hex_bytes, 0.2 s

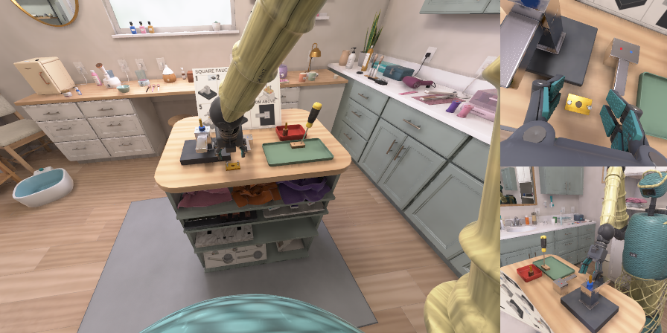R -80 392 542, -7 87 49, 99 1 14, 73. Base. Camera 462, -1 65 76, 100 2 0

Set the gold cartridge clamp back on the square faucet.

79B8038C5800800800582800800800
